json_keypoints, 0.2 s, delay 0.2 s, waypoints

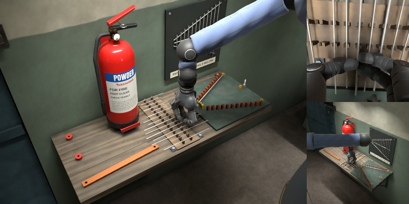R 547 -598 26, 0 0 -100, 81 -59 0, 0, tips 0 -11 158, 15 9 159, -15 9 159. Base. Camera 289 333 925, 31 -71 -63, -92 -39 -2
{"arm": {"points": [547.2, -598.3, 146.1, 538.6, -592.3, 26.2, 554.8, -604.1, 26.1], "thumb": [0.0, -10.8, 158.1], "index": [15.2, 9.2, 159.4], "middle": [-15.2, 9.4, 159.4]}, "base": [0.0, 0.0, 0.000]}

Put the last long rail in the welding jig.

{"arm": {"points": [547.7, -598.2, 150.8, 539.2, -592.2, 30.9, 555.4, -604.0, 30.8], "thumb": [0.0, -6.6, 155.1], "index": [15.2, 6.1, 157.4], "middle": [-15.2, 5.6, 157.5]}, "base": [-0.2, 0.0, 0.001]}
